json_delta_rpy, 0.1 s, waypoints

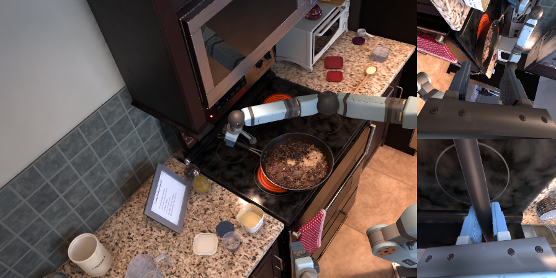R 842 -518 102, 27 -13 -95, 45 89 0, 19. L 676 92 172, 9 -94 -34, -4 -34 94, 50. Camera 792 646 1450, 8 -66 -74, -98 8 -18

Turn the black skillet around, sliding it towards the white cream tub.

{"right": {"position": {"x": 19.5, "y": 58.6, "z": 2.0}, "rotation": {"roll": -0.4, "pitch": -0.3, "yaw": 12.5}, "grip": 0.00}, "left": {"position": {"x": 1.1, "y": 1.2, "z": -3.0}, "rotation": {"roll": -1.9, "pitch": -0.3, "yaw": -0.1}, "grip": 0.52}}
